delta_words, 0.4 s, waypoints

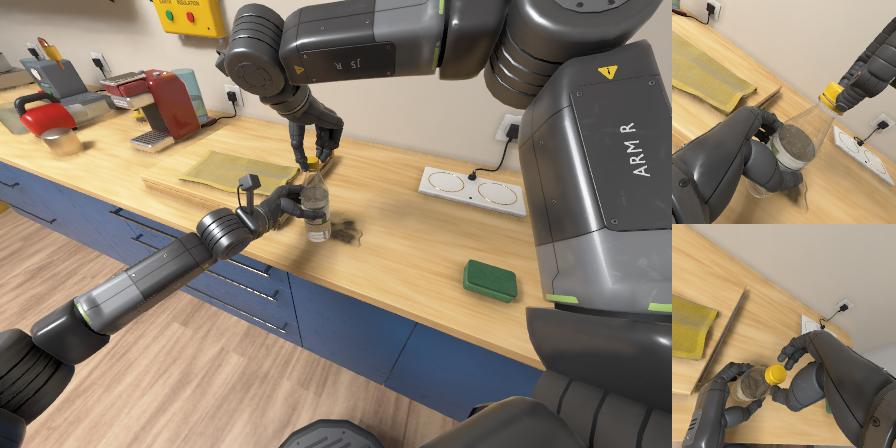R -41 260 453, 0 100 0, 60 0 80, 34, tips 15 22 124, 23 74 126, 6 68 123, -10 43 57, -22 40 52. L -42 382 460, 89 37 27, 29 0 -96, 54, tips 16 -7 124, 22 -75 125, 4 -77 126, -12 -76 122, -28 -73 109. Head -22 42. Camera 479, 1 70 72, 100 -1 0

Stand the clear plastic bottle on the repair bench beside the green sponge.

R near 1 ccw 4 open 6t500497500i500500499m500506501r500499507l501499507 L left 1 tipaway 0 close 15t497469495i499516497m500509498r500505499l500500500
